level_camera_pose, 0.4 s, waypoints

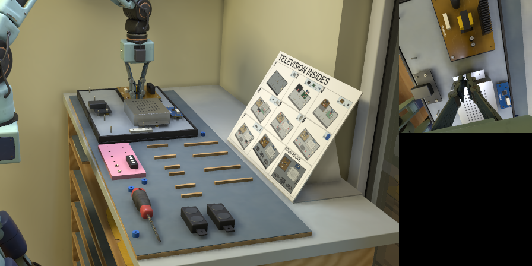R -175 573 1836, 0 100 0, 95 0 32, 8. Base. Camera 644, 1 35 94, 100 -4 0
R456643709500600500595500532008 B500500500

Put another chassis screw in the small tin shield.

R456643709500600500595500532023
